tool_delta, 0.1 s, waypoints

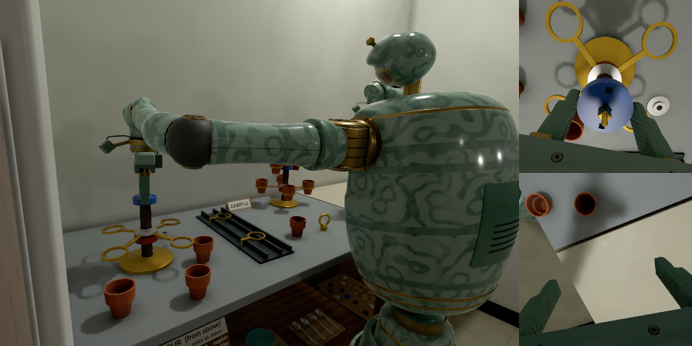R 467 91 1201, 0 100 1, -50 -1 87, 110. L -295 221 728, -1 100 -1, -42 0 91, 59. Base. Camera 408, 1 20 98, 100 -4 0

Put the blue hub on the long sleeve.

R500501501500500500500 L500501500500500500515 B500500500
